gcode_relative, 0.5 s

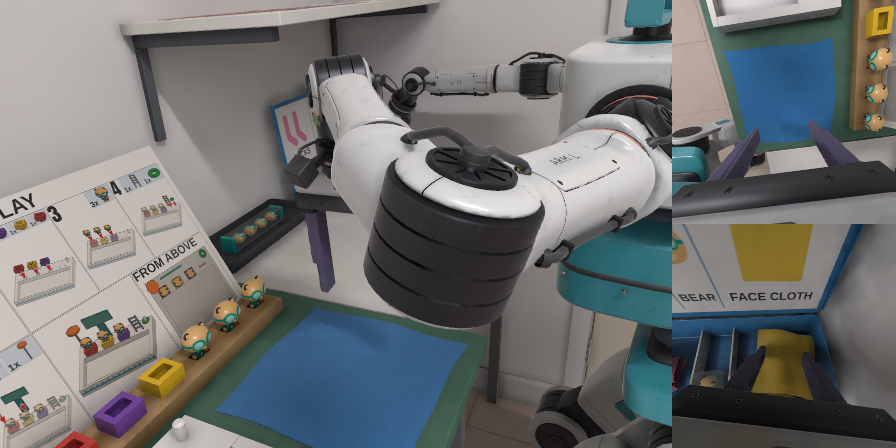R 770 -412 51, 61 -4 -79, -7 -100 -1, 66. L 318 320 117, 1 -8 -100, 99 16 0, 90. Base. Camera -12 794 459, 56 -73 -40, -81 -58 -8

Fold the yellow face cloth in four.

T1 G91 G1 X2.4 Y1.2 Z-22.9 A-0.1 B0.1 C0.0 S66.4
